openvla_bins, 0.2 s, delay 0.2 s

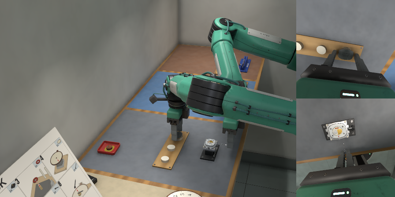R 296 163 1365, 4 89 45, 34 -44 83, 6. L 112 133 1474, 3 89 45, 34 -44 83, 60. Base. Camera 820, -4 -89 -45

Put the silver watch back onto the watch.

124 127 130 128 128 128 0 128 128 128 128 128 128 139 128 128 128
